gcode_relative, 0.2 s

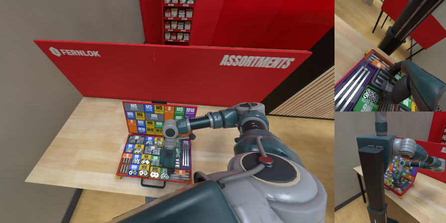R 225 -88 60, 0 -1 -100, -91 42 -1, 48, tips 15 15 124, 24 78 125, 6 78 125, -10 42 56, -22 42 51. Base. Head -20 55. Camera 120 -29 711, 54 -19 -82, -34 -94 0

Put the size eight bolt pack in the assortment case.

G91 G1 X-0.2 Y-0.4 Z-0.4 A0.0 B0.0 C0.0 S33.5
M100 (thumb) -0.8 -12.2 3.1
M100 (index) 0.2 6.3 1.1
M100 (middle) 0.8 6.2 2.1
